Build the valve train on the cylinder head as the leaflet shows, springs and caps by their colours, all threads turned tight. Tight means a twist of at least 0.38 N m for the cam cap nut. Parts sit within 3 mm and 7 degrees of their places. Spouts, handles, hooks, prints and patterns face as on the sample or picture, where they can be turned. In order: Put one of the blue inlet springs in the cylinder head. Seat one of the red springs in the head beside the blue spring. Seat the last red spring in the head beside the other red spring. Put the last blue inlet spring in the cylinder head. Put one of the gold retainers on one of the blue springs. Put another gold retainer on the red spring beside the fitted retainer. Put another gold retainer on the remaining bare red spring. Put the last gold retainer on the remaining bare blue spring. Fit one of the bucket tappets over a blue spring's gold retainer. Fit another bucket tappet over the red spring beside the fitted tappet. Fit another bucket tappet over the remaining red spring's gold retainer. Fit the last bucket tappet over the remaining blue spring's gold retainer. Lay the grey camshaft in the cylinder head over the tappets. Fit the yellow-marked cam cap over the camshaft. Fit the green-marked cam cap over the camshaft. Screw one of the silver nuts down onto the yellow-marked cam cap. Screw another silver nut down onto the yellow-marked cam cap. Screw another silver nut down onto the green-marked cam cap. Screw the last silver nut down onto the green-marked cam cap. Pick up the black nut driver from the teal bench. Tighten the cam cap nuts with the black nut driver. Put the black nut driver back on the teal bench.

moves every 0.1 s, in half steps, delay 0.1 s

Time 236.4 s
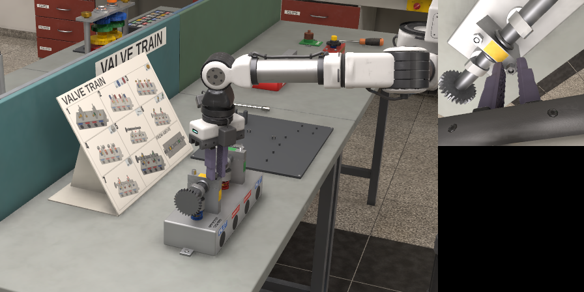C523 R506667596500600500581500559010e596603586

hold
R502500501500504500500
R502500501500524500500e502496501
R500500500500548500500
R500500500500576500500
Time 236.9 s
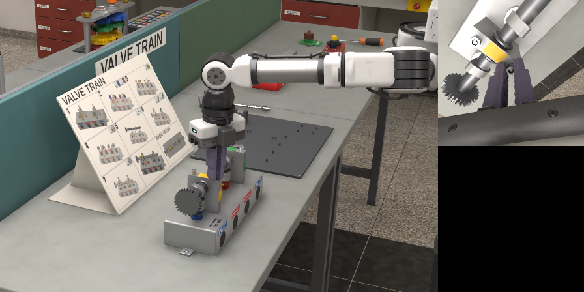C523 R506667596500600500589500545009e596603586

R500500500500598500500e501518494
R500500500499610502500
R500500500499614502500e500516496
R500500500502614501500
R500500500500612500500e499514497
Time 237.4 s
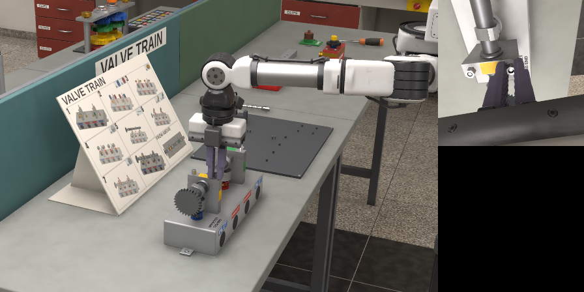C523 R507667596500600500593500463009e596607585

R500500500500612500500
R500500500499612502500e499512497
R500500500501614503500
R500500500502614501500e499514497
R500500500500612500500
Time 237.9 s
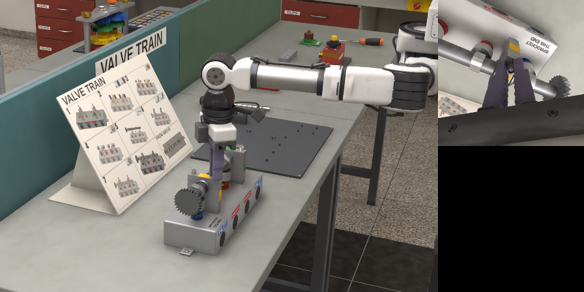C523 R507667596500600500509500400009e596612584

R499498502500612500500e500506500
R499498502500614500500
R499498502501614503500e501508498
R499498502501612503500
R500498500502612501500
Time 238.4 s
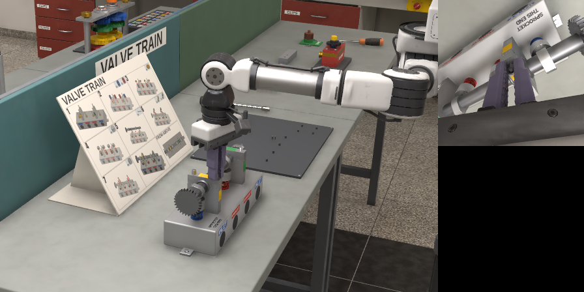C523 R507667596500600500427500432009e595614583

R499498502500614500500e498512499
R499498502499614502500
R499498502499614502500e500502500
R499498502502612501500
R499498502502612501500e500502500
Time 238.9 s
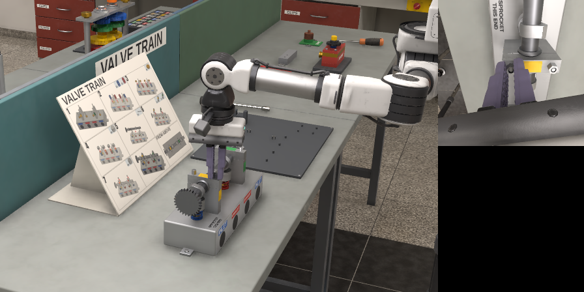C523 R507667596500600500406500535010e595618583

R499498502501612503500
R499498502499614502500
R499498502500610500500e500506500
R499498502500590500500
R499498502502566501500
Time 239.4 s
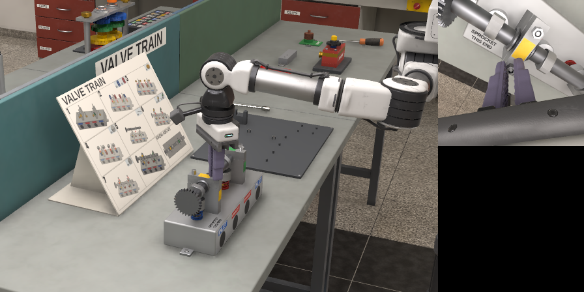C523 R507667596500600500467501594010e595619583

R499498502502538501500
hold
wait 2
R499498502500498500510
R499498502500498500507
hold
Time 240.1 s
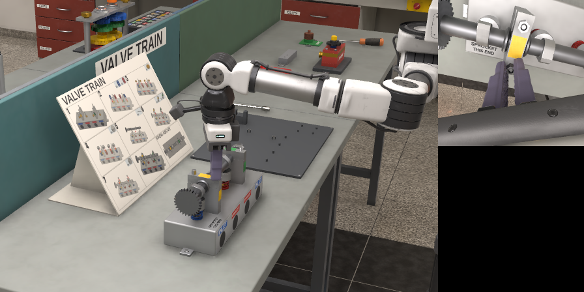C523 R507667596500600500490500599009e595620583

hold
R501500498500488500500
R501500498500466500500e503494499
R501500498500438500500
R500500500500410500500e503494499
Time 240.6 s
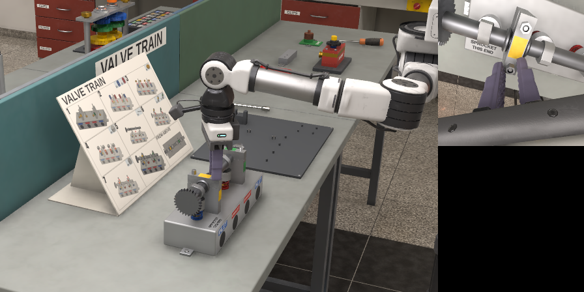C523 R506667596500600500479500598016e595620583

R500500500500394500500e502490501
R500500500500388500500
R500500500501388498500e502492501
R500500500501388498500
R500500500500386500500e500492500
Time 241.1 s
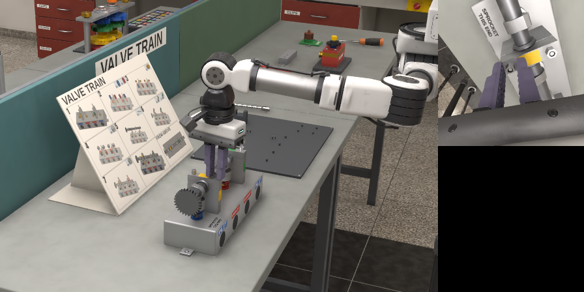C523 R506667596500600500407500536016e595617583

R502502501500386500500e503492499
R500500500500388500500
R500500500501388498500e499490502
R500500500501386498500
R500500500501386498500e501482503
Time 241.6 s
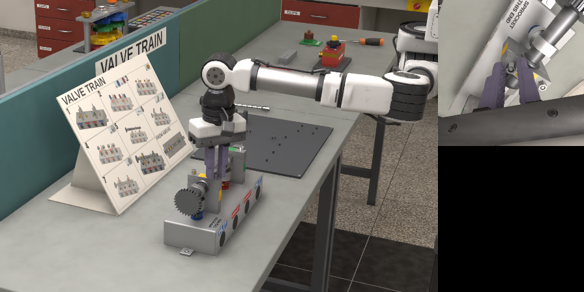C523 R507667596500600500414500448016e596616583

R500500500501388498500
R500498500498388499500
R502500501498388499500e502490501
R500502500500388500500e501482503
R501500498501386498500
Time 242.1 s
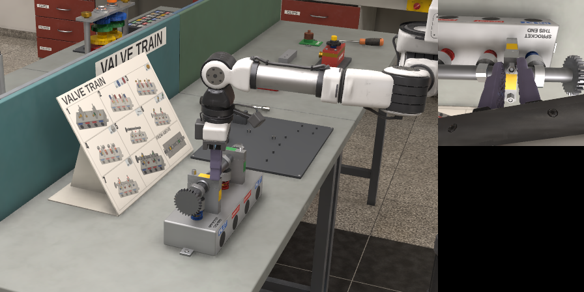C523 R507667596500600500498500400016e596613584

R500500500501386498500e501486503
R500500500500388500500
R500500500500388500500e501484503
R500500500500386500500
R500500500500386500500e500480504
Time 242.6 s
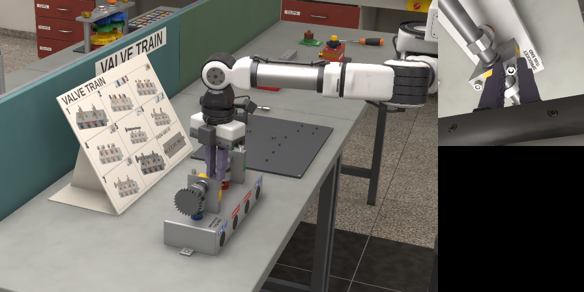C523 R507667596500600500583500445016e596609584

R500500500501388498500
R500498500501388498500e499480506
R500500500500398500500
R500500500500420500500
R500500500500450500500e501490503
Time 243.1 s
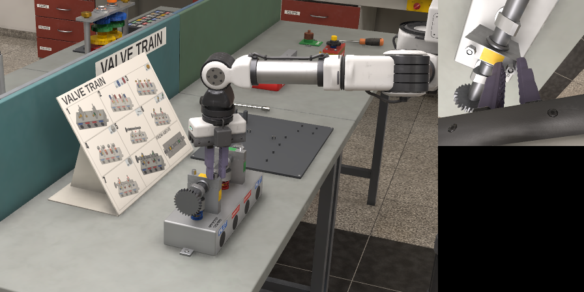C523 R507667596500600500592500539016e596604585

R500500500500476500500
hold
hold
R500500500500502500484
hold
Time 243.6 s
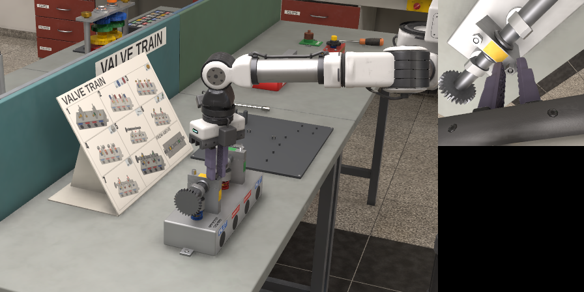C523 R507667596500600500581500559016e596603586

hold
hold
hold
hold
R500500500500512500500
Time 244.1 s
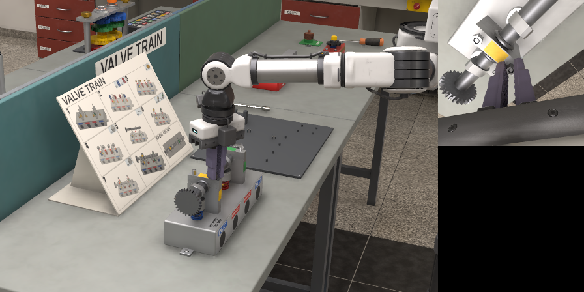C523 R506667596500600500581500559010e596603586

R500500500500534500500
R500500500500562500500e499510497
R500500500500588500500
R500500500500606500500e500516496
R500500500502612501500
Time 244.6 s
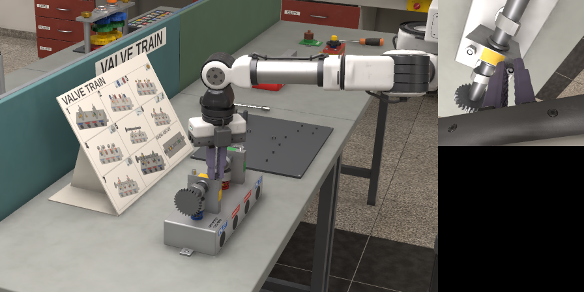C523 R506667596500600500599500513009e596606585

R500500500502612501500e500518496
R500500500499612502500
R500500500499612502500e499512497
R500500500500614500500
R500500500500614500500e501510498
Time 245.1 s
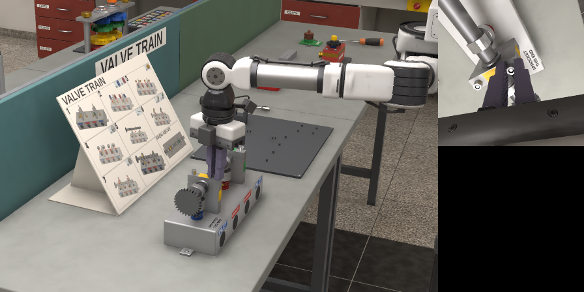C523 R507667596500600500571500430010e596610584

R500498500502612501500
R499498502502612501500e501510498
R499498502499614502500
R499498502499614502500e501510498
R499498502502612501500
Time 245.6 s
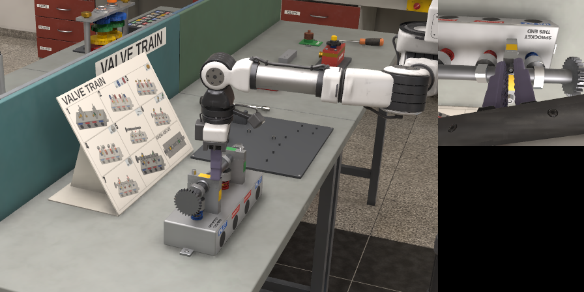C523 R507667596500600500479500402010e596613583

R499498502502612501500e498510499
R499498502501614503500
R499498502501614503500e501508498
R499498502500612500500
R499498502500612500500e500506500
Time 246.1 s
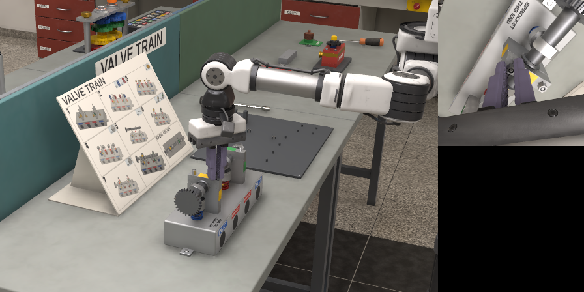C523 R507667596500600500403500475010e595617583

R499498502501614503500
R499498502501614503500e501506498
R499498502502614501500
R499498502500612500500e500504500
R499498502500612500500
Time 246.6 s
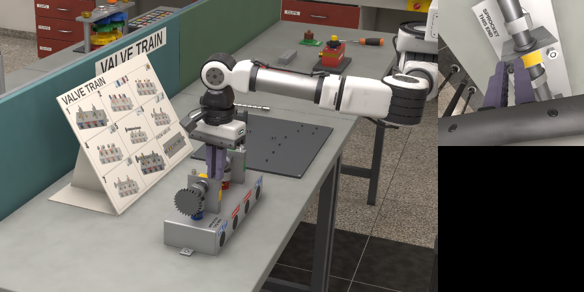C523 R507667596500600500421500561010e595619583

R499498502502602501500e503504499
R499498502502580501500
R499498502501550503500
R499498502500524500500
hold
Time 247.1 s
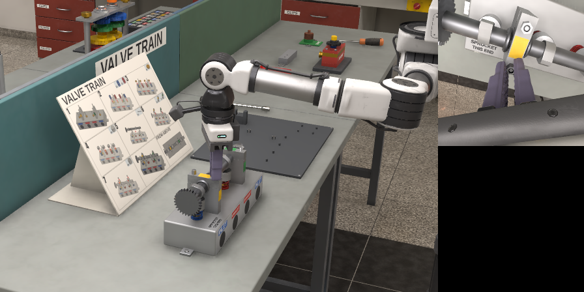C523 R507667596500600500487500599010e595620583

R500498500500500500500
hold
R500498500502498501510
R499498502500500500507
hold
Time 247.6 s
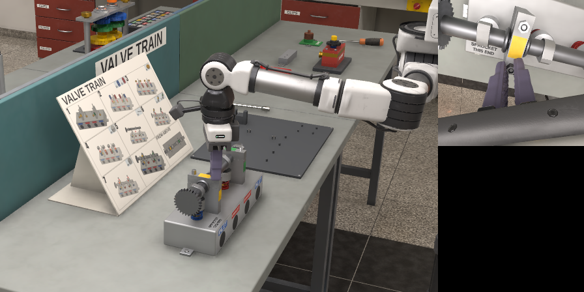C523 R507667596500600500490500599010e595620583

hold
hold
hold
R501500498500486500500
R503500499500466500500
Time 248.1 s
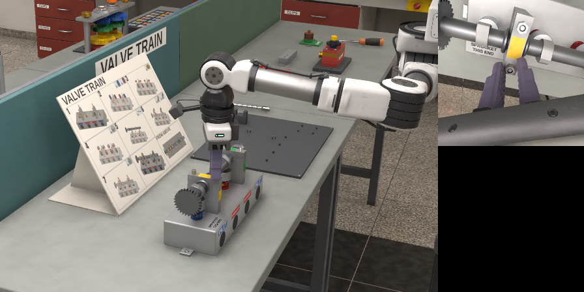C523 R506667596500600500489500599017e595620583

R502500501500438500500e503494499
R500500500500412500500
R500500500500394500500e502488501
R500500500500388500500
R500500500500386500500e500492500
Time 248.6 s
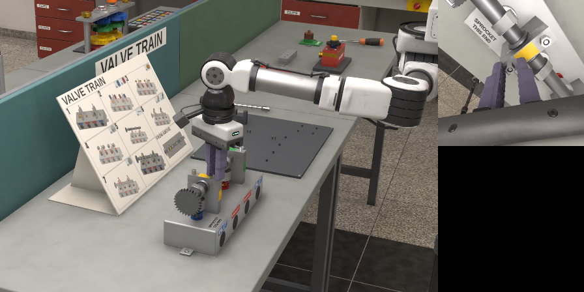C523 R507667596500600500428500569017e595619583

R500500500501386498500
R501502498501388498500e502488501
R500502500500388500500
R500498500500386500500e502488501
R500498500500386500500
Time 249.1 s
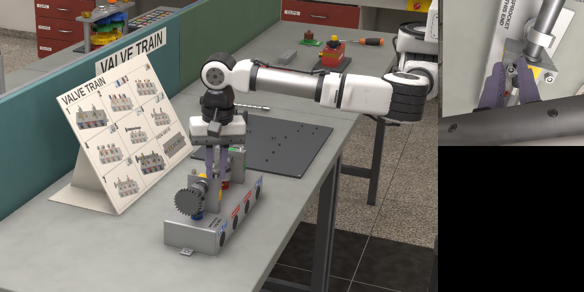C523 R507667596500600500406500466017e596616583

R501500498501388498500e499488502
R500502500501388498500
R500500500501388498500e499488502
R499500502500386500500
R500498500498386499500e501484503
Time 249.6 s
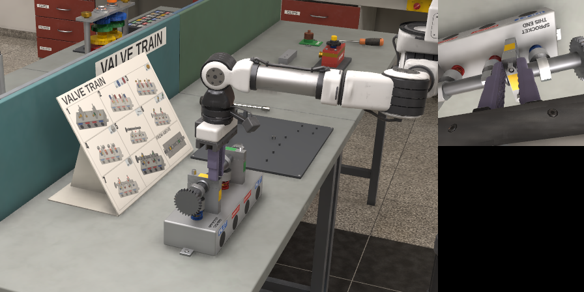C523 R507667596500600500478500402017e596614583

R500500500501388498500
R500500500501388498500e501484503
R500500500500386500500
R500500500498386499500e502480504
R500502500501388498500
